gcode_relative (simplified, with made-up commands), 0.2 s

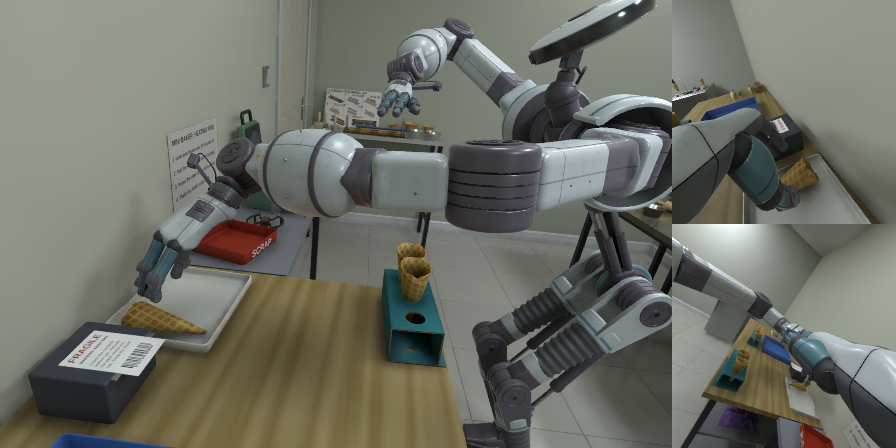R 541 23 316, 10 38 -92, 22 89 40, 35, tips 72 128 92, 38 177 119, 6 190 126. L 950 455 105, 36 8 -93, -11 -99 -13, 64, tips 21 -16 154, 30 -100 155, 6 -100 155. Base. Camera 626 1049 494, 4 -92 -39, -99 -7 7

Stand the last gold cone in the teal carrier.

T2 G91 G1 X10.9 Y-0.5 Z-7.2 A4.4 B3.2 C7.0 S64.7
